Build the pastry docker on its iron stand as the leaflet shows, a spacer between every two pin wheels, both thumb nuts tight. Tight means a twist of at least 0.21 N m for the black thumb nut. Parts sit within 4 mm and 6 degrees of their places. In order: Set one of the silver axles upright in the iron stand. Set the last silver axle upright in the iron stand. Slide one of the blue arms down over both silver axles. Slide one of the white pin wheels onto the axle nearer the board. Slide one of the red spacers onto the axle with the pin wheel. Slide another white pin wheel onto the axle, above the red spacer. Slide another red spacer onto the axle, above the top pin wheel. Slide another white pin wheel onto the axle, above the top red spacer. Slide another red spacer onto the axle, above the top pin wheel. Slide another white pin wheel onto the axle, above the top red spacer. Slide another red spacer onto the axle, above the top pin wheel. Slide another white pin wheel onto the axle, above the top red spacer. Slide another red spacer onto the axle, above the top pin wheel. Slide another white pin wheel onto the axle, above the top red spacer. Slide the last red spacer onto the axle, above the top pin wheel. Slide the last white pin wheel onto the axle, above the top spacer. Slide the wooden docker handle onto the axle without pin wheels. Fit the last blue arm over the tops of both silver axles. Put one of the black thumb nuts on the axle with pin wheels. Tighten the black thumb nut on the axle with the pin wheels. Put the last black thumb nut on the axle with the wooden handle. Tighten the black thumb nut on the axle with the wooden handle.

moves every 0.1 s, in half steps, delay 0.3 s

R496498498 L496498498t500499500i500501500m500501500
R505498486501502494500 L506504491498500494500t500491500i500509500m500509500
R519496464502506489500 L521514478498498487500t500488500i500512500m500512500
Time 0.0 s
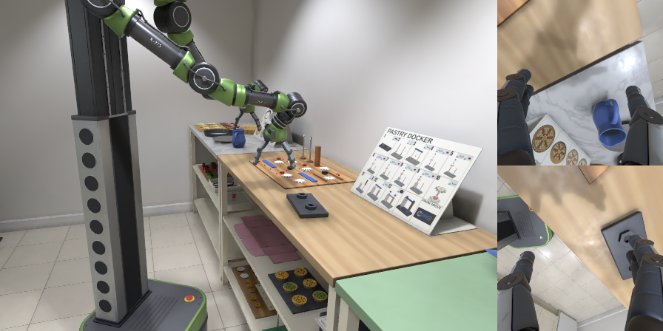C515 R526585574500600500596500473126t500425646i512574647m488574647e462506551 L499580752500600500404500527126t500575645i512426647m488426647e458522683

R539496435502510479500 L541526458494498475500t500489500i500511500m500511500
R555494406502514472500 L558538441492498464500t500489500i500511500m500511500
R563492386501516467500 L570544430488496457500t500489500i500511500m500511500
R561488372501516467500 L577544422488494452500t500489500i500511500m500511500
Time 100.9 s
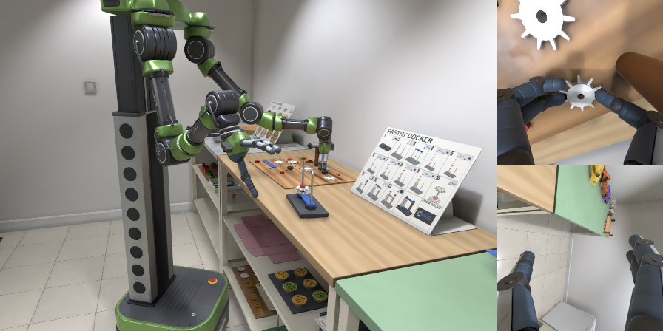C515 R511563467560545434531411467126t500425646i512574647m488574647e434569552 L595618667500600500533500594034t500526630i512475631m488475631e504548666

L496490501
L497478500i500503499m500502499
L494456492500502500500
L491438477500506500500m500502500
L476434446502512499500
L463440414502520499500
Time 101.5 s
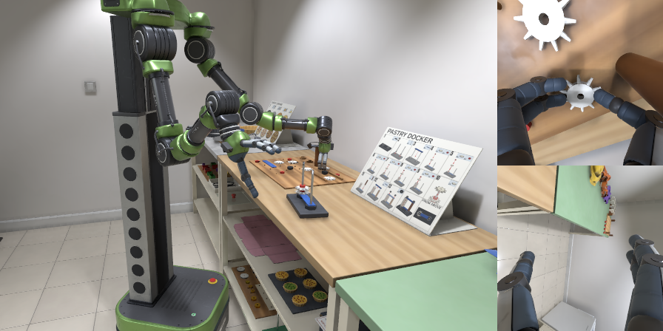C515 R511563467560545434531411467126t500425646i512574647m488574647e434569552 L594615666500600500533500594033t500525629i512475631m488476630e504549666

L451450390502524499500
L446454377502528499500i500504499
L445458372502528499500m500503499
L445458372502528499500t500496499
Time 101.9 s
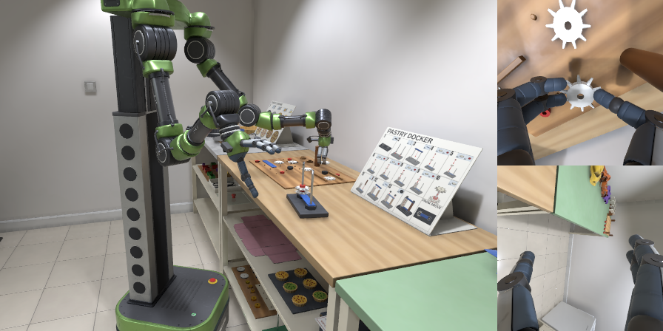C515 R511563467560545434531411467126t500425646i512574647m488574647e434569552 L591607658501600501540499592033t500525629i512475631m488476631e499552662

L446460374502528499500
L446458374502528499500
L446458374502528499500t500498499m500502499
L445458372502528499500
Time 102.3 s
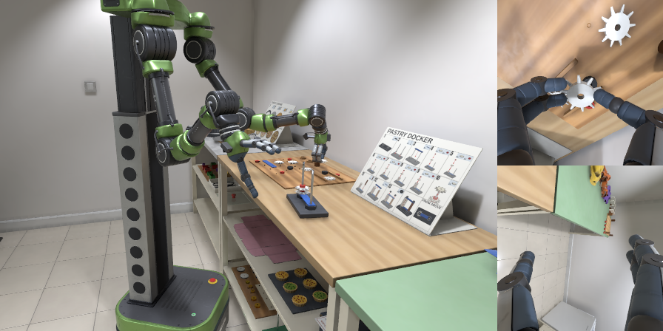C515 R511563467560545434531411467126t500425646i512574647m488574647e434569552 L582599635502600502555497584032t500525629i512476631m488476631e492555655

L445458372500528497500
L445458372500528497500t500497499
L446458374500528497500
L446458374502528499500
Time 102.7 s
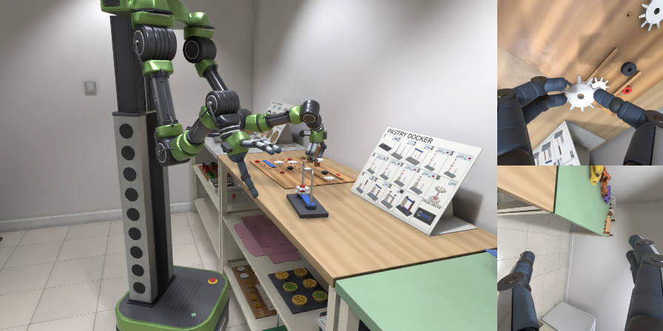C515 R511563467560545434531411467126t500425646i512574647m488574647e434569552 L574594617503600503565496576032t500526629i512476631m488476631e489555647

L444458375502528499500
L444458375502528499500
L446458374502528499500
L446458374502528499500
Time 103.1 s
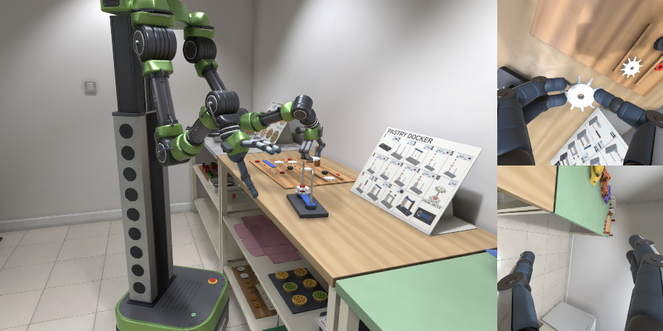C515 R511563467560545434531411467126t500425646i512574647m488574647e434569552 L566587597505600503576494565032t500526629i512476631m488476631e486552638

L447460378502528499500
L449462384500526497500
L457478406499520498500
L467492430499516498500
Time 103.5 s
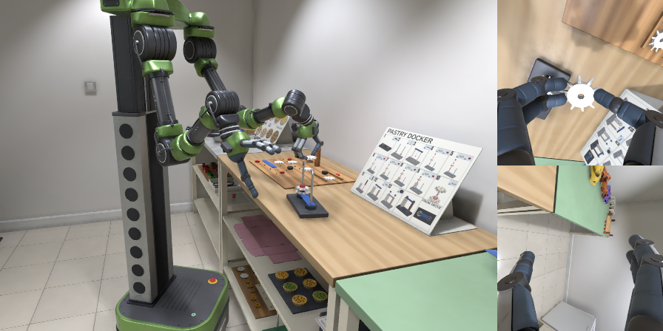C515 R511563467560545434531411467126t500425646i512574647m488574647e434569552 L558581577506600504585493552032t500526629i512476631m488476631e484547628

L481502460
hold
hold
hold
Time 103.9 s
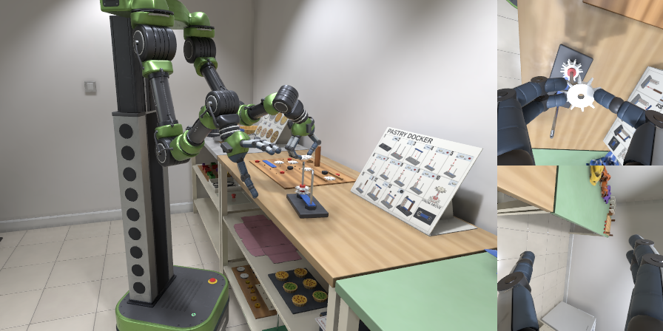C515 R511563467560545434531411467126t500425646i512574647m488574647e434569552 L552578562508600504590492542032t500526629i512476631m488476631e482543621

hold
L497500502
L498504504
L498508504
L498510504
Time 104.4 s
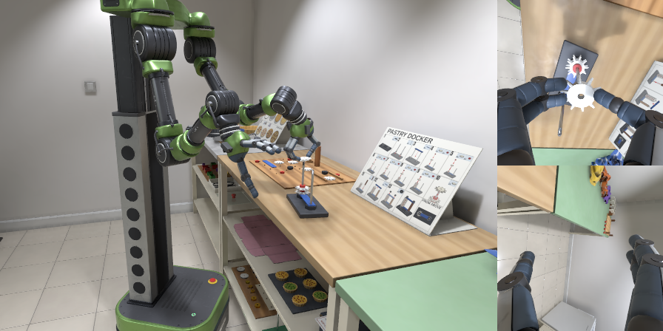C515 R511563467560545434531411467126t500425646i512574647m488574647e434569552 L551578560508600503591492541032t500526629i512476631m488476631e482542621

L500510503
L500508503
L497508502
L495510504
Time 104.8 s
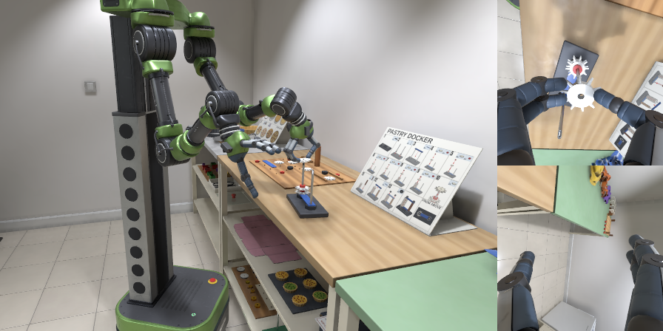C515 R511563467560545434531411467126t500425646i512574647m488574647e434569552 L551580560508600503591492541032t500526629i512476631m488476631e482543621

L494512502
L495512504
L497512502
L497512502
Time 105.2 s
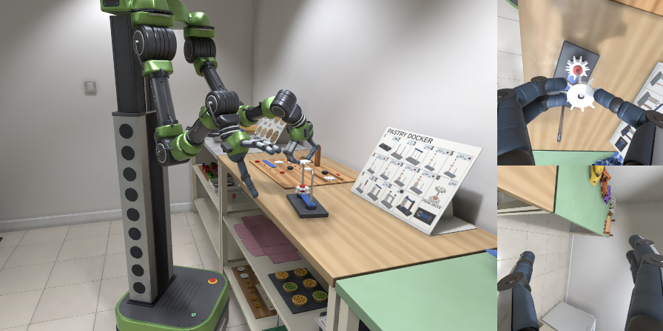C515 R511563467560545434531411467126t500425646i512574647m488574647e434569552 L551582560508600503591492541032t500526629i512476631m488476631e482543621

L497510502
hold
hold
hold
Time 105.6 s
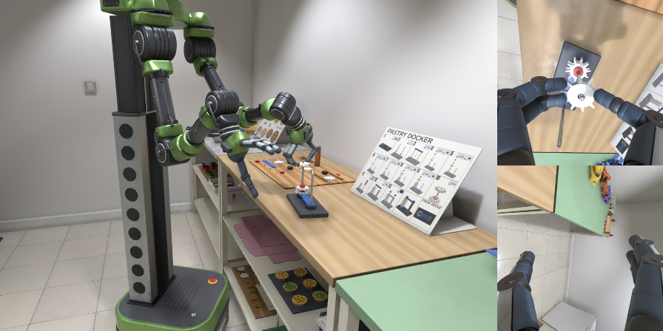C515 R511563467560545434531411467126t500425646i512574647m488574647e434569552 L551584560508600503591492541032t500526629i512476631m488476631e481544622

hold
L502520503496500508500
L505542504493500515500
L505566504494500516500
L504578505495500511500
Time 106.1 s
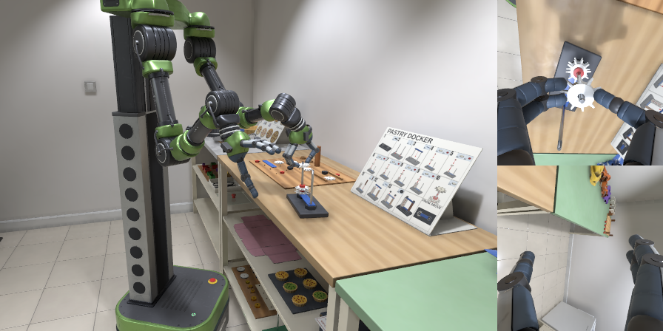C515 R511563467560545434531411467126t500425646i512574647m488574647e434569552 L550584560508600503591492541032t500526629i512476631m488476631e481544622

L500576503
L498568504
L497544502i500504498m500501501
hold
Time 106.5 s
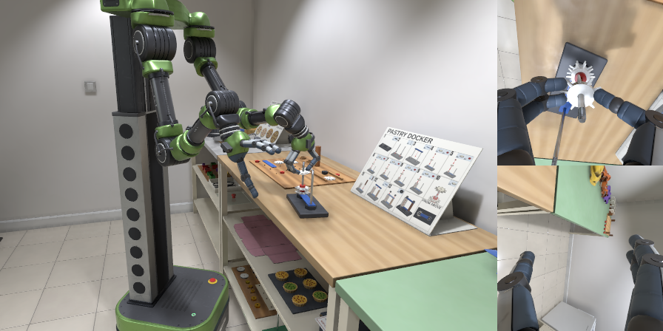C515 R511563467560545434531411467126t500425646i512574647m488574647e434569552 L551594560500600501591500541032t500526629i512476631m488476631e483543622

hold
hold
L498500504m500501499
hold
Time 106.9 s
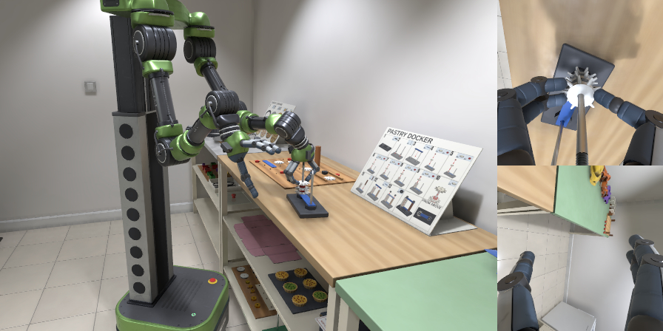C515 R511563467560545434531411467126t500425646i512574647m488574647e434569552 L551602560500600500591500541032t500525629i512476630m488476632e483543623

L498498504t500499500i500502499
L500496503t500499500i500500501m500500501
L500482503t500502500i500498500m500498500
L498460501t500503500i500497500m500497500
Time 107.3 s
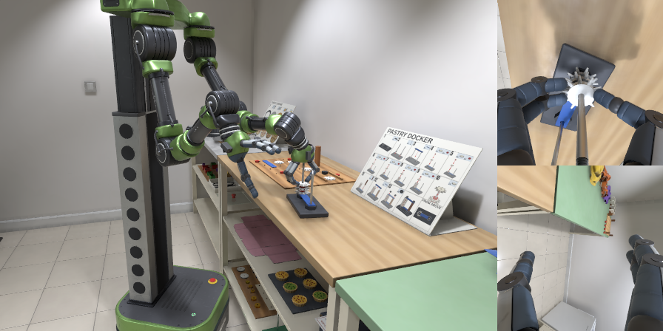C515 R511563467560545434531411467126t500425646i512574647m488574647e434569552 L551602560500600500591500541032t500525629i512476630m488476631e483544623

L498430501t500505500i500496500m500496500
L497400502t500503500m500495500
L497382507m500497499
L498372514
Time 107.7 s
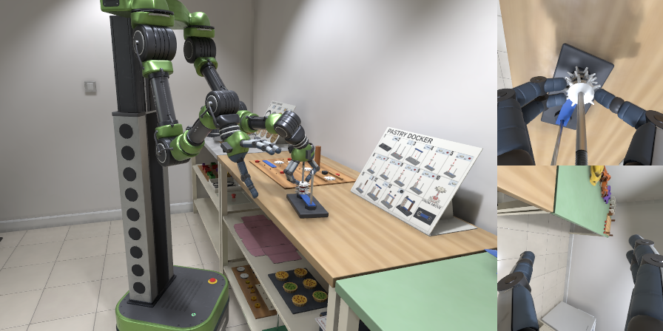C515 R511563467560545434531411467126t500425646i512574647m488574647e434569552 L551599560500600500591500541036t500528629i512474631m488474632e483544623

L501392539500498500500i500499500
L503434579501496502500
L504478615501494502500
L503510638501492502500
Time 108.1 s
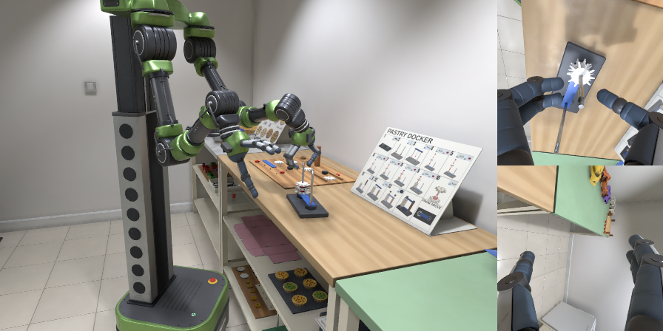C515 R511563467560545434531411467126t500425646i512574647m488574647e434569552 L551581561500600500591500541041t500530629i512472631m488471631e484543622

L504522645500492500500
L503528648500492500500
L505530647500492500500
L505532647501492502500
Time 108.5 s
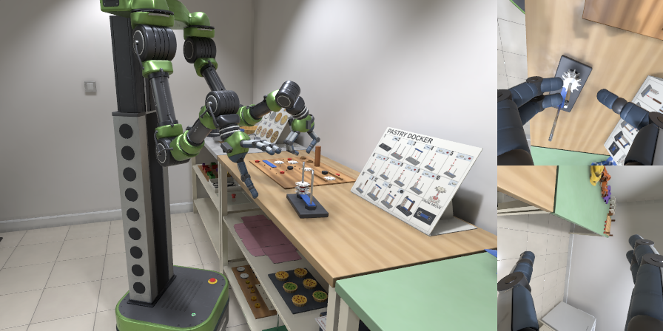C515 R511563467560545435531411467126t500425646i512574647m488574647e434569552 L552577578500600500590500544042t500530629i512471631m488471631e482552633

L505530647501492502500
L505530647501492502500
L505530647500492500500
L505530647500492500500
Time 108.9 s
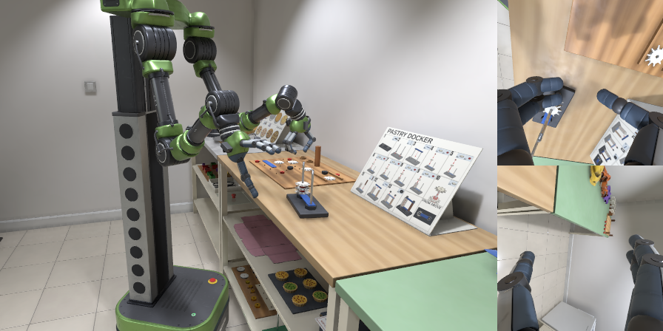C515 R511563467560545435531411467126t500425646i512574647m488574647e434569552 L553582603500600499587501548042t500530629i512471631m488471631e477560647

L504532645500492500500
L504530645
L502530646500492500500
L505530647500492500500
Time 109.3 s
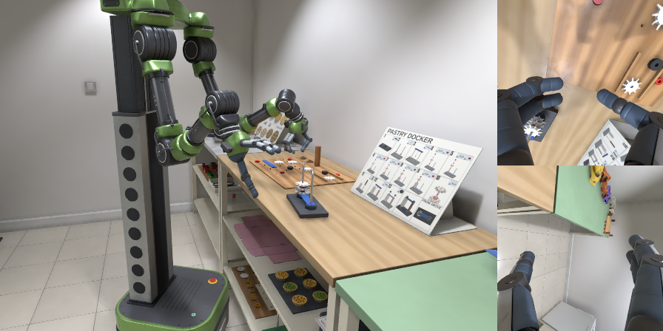C515 R511563467560545435531411467126t500425646i512574647m488574647e434569552 L554587626499600499585501552042t500530629i512471631m488471631e472566659

L505530647502492499500
L505530647503492500500
L504530645503492500500
L504532645500492500500
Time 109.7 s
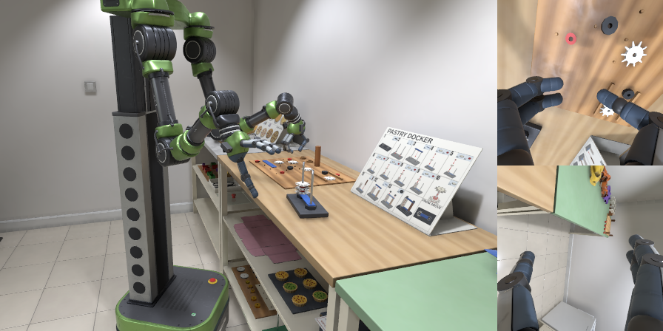C515 R511563467560545435531411467126t500425646i512574647m488574647e434569552 L555591646499600498583502555042t500530629i512471631m488471631e466569668

L504532645500492500500
L505530647500492500500
L505530647502492499500
L504530645502492499500
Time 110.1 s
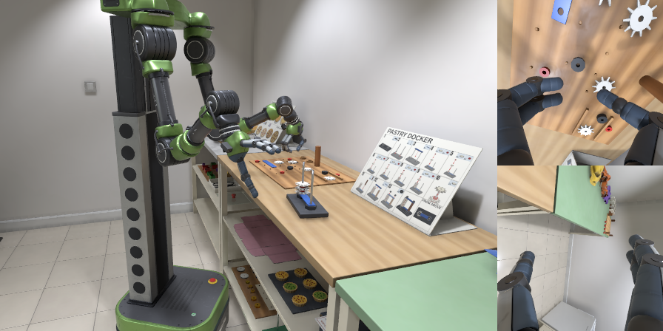C515 R511563467560545434531411467126t500425646i512574647m488574647e434569552 L556597669499600499581502558042t500530629i512471631m488471631e462570674

L502532644502492499500
L503530638502492499500
L503530621
L502532595500496500500
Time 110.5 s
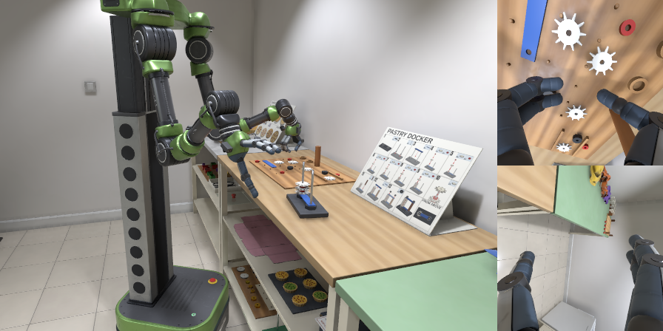C515 R511563467560545434531411467126t500425646i512574647m488574647e434569552 L557602695498600499578502562042t500530629i512471631m488471631e461570678

L500528562
L499520533
L498508514502498499500
hold
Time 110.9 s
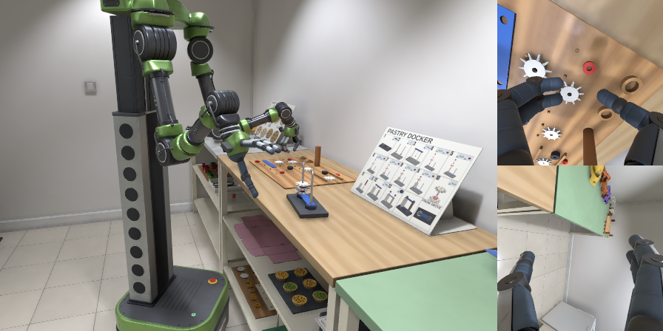C515 R511563467560545434531411467126t500425646i512574647m488574647e434569552 L558607711498600498577503564042t500530629i512471631m488471631e463570682

hold
hold
hold
hold
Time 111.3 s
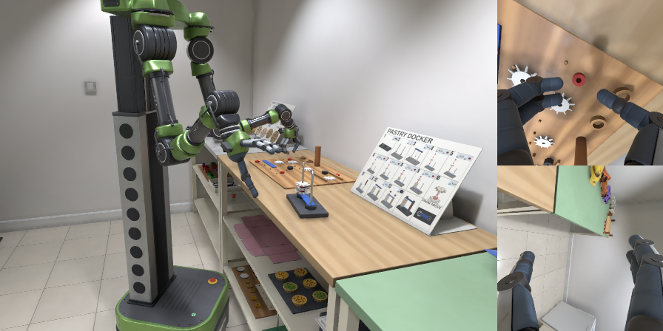C515 R511563467560545434531411467126t500425646i512574647m488574647e434569552 L558608713498600499576502565042t500530629i512471631m488471631e463570682

L499500498
hold
hold
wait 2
L497514500t500495500i500505500m500505500
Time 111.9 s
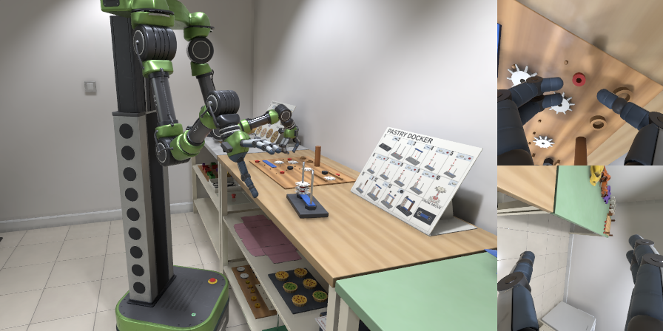C515 R511563467560545434531411467126t500425646i512574647m488574647e434569552 L558609713499600499576502565042t500530629i512471631m488471631e463570682

L497530500
L496542498t500495500i500505500m500505500
L497542500t500499499i500502499m500502499
L497538500t500496499i500503499m500503499
L497532500t500499500i500501500m500501500
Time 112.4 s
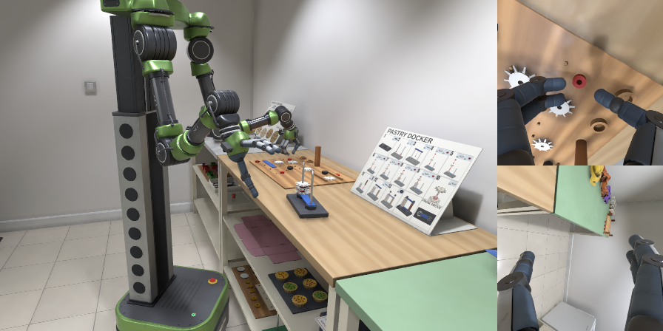C515 R511563467560545434531411467126t500425646i512574647m488574647e434569552 L558613712498600499576502565032t500525629i512476631m488476631e462570682

L497522500t500500501
hold
hold
hold
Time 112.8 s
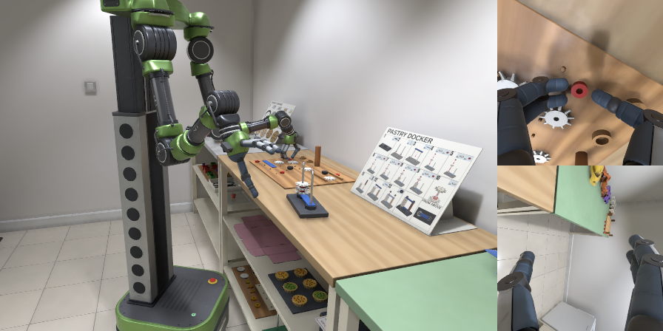C515 R511563467560545434531411467126t500425646i512574647m488574647e434569552 L558618712499600499576502565029t500523629i512477630m488477630e461570681

hold
Lt500496501i500505500m500505500
hold
Lt500496501i500505500m500505500
Lt500496500i500505500m500505500
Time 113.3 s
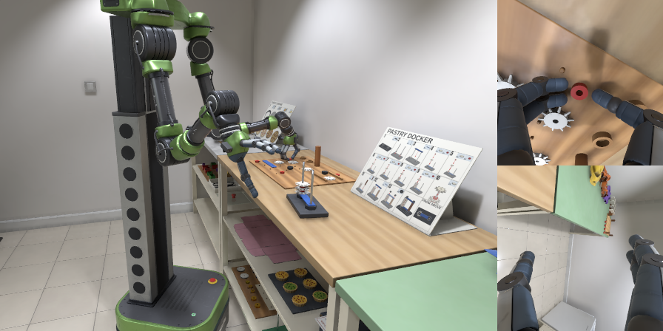C515 R511563467560545434531411467126t500425646i512574647m488574647e434569552 L558618712499600499576501565025t500522629i512480631m488479630e461570681

Lt500496500i500505500m500505500
Lt500496500i500505500m500505500
L497502500t500496501i500505500m500505500
Lt500501501i500500499m500502500
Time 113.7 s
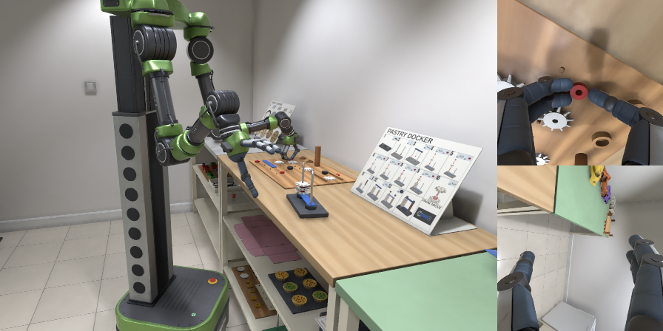C515 R511563467560545434531411467126t500425646i512574647m488574647e434569552 L558618712499600499576501565016t500517629i512485631m488484630e461570681

Lt500499499i500501499m500501499
Lt500497498i500503498m500502498
L497498500
L497486500m500503499
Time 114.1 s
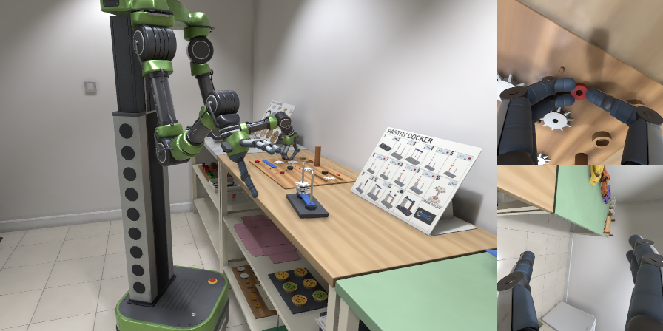C515 R511563467560545434531411467126t500425646i512574647m488574647e434569552 L558618712499600499576501565013t500516629i512486631m488486631e461570681

L498468494
L498444484500502500500t500497499
L497436455
L495442417500504500500
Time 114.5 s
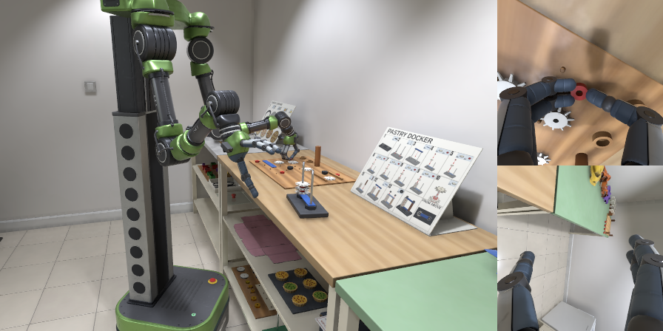C515 R511563467560545434531411467126t500425646i512574647m488574647e434569552 L558616712499600499576502565012t500516628i512487630m488486631e461570681

L493454384500506500500
L493462367500508500500
L493466360500508500500
L493466357499508498500
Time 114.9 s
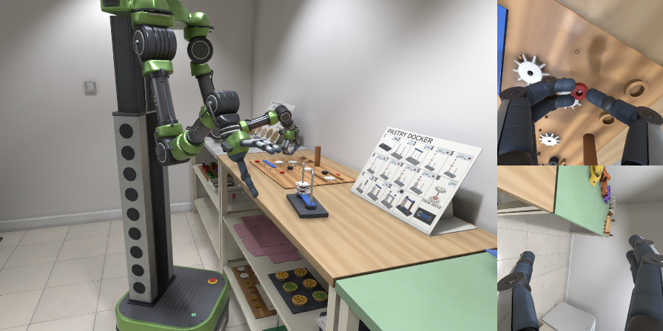C515 R511563467560545434531411467126t500425646i512574647m488574647e434569552 L557607702499600499577501564012t500516629i512486631m488486631e461570680

L493468357499508498500
L493468357499508498500
L493468357499508498500
L493468357500508500500
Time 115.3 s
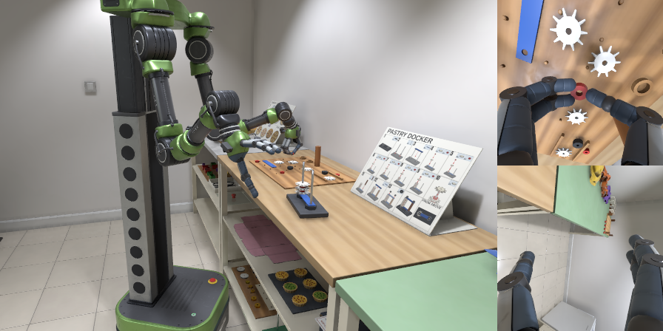C515 R511563467560545434531411467126t500425646i512574647m488574647e434569552 L556602677500600500580500560012t500516629i512486631m488486631e460570676

L493468357500508500500
L493468357
L493466357499506498500
L492468358499508498500
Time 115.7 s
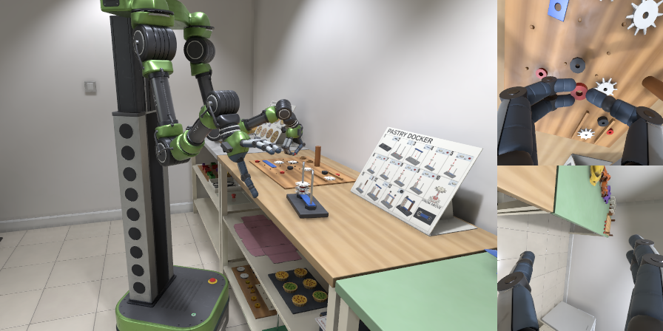C515 R511563467560545434531411467126t500425646i512574647m488574647e434569552 L556597654500600500583500556012t500516629i512486631m488486631e463570671

L492468358499508498500
L493468357500508500500
L493466357500508500500
L493466357500508500500
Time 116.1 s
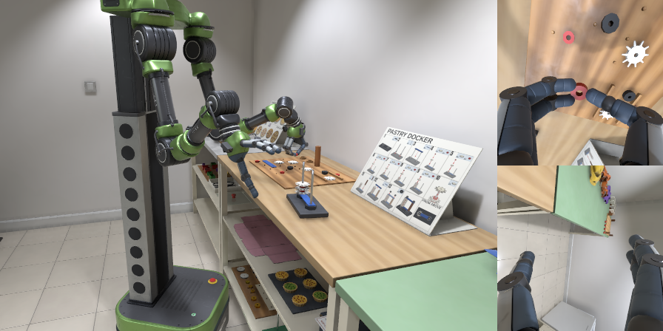C515 R511563467560545434531411467126t500425646i512574647m488574647e434569552 L555592631501600501585499553012t500516629i512486631m488486631e468567663

L492466358499508498500
L493468360499508498500
L492468358499508498500
L493466360
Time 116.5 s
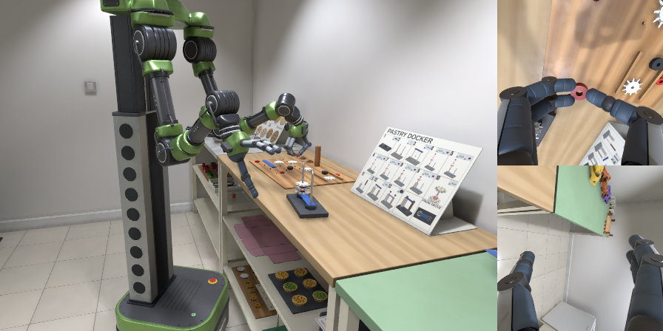C515 R511563467560545434531411467126t500425646i512574647m488574647e434569552 L554587611501600501587498550012t500516629i512486631m488486631e475563652

L492466358500508500500
L494466359499508498500
L494468361499508498500
L493468364499508498500
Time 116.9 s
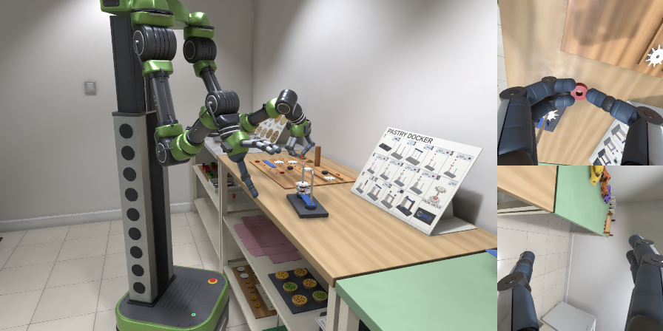C515 R511563467560545434531411467126t500425646i512574647m488574647e434569552 L553583589502600501589498546012t500516629i512486631m488486631e480556639

L492476383
L492490407
L494502440499504498500
L497504468
